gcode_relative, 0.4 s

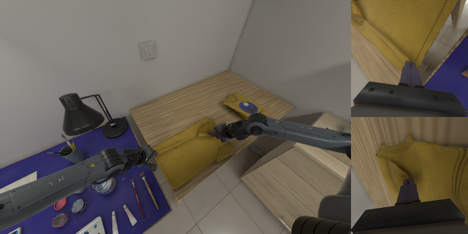R 448 -442 38, 53 2 -85, -85 -4 -53, 3. L 517 -71 32, 21 -55 -81, -19 79 -58, 3. Base. Head -30 50. Camera 227 -39 671, 56 -32 -77, -50 -87 0

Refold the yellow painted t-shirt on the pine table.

T1 G91 G1 X-5.1 Y-0.8 Z-5.1 A0.0 B-3.4 C0.3 S3.2
T2 G91 G1 X0.0 Y0.0 Z0.0 A0.0 B0.0 C0.0 S3.5
